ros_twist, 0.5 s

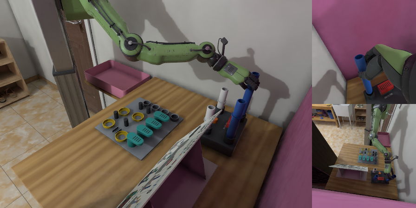R 601 -673 251, 73 -13 -67, -3 -99 16, 25, tips 15 26 124, 23 66 125, 7 64 125, -10 44 55. Base. Camera 13 -1159 662, 28 74 -61, 94 -35 0

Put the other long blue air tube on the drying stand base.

twist: {linear: {x: 0.000, y: 0.000, z: -0.019}, angular: {x: 0.01, y: 0.00, z: 0.03}}
gripper: {position: 0.010}
thumb: {thumb_x: 0.000, thumb_y: 0.000, thumb_z: 0.000}
index: {index_x: 0.000, index_y: 0.000, index_z: 0.000}
middle: {middle_x: 0.000, middle_y: 0.000, middle_z: 0.000}
ring: {ring_x: 0.000, ring_y: 0.000, ring_z: 0.000}
cmd_vel: {linear: {x: 0.000, y: 0.000}, angular: {z: 0.000}}
